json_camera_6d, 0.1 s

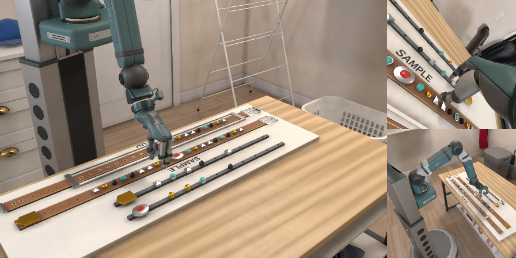R -98 85 1107, -9 91 40, 63 36 -68, 28, tips 15 17 125, 15 76 125, 6 43 74. Base. Camera 1382, 0 -88 -47
{"arm": {"position": [-0.098, 0.085, 1.107], "rotation": [0.769, -0.190, 0.611, 0.633, 0.361, -0.684], "gripper": 0.028, "thumb": [0.015, 0.017, 0.125], "index": [0.015, 0.076, 0.125], "middle": [0.006, 0.043, 0.074]}, "base": [0.000, 0.000, 0.000]}

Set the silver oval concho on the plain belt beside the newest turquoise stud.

{"arm": {"position": [-0.108, 0.107, 1.064], "rotation": [0.776, -0.155, 0.611, 0.620, 0.358, -0.698], "gripper": 0.028, "thumb": [0.015, 0.017, 0.125], "index": [0.015, 0.076, 0.125], "middle": [0.006, 0.044, 0.073]}, "base": [0.000, 0.000, 0.000]}
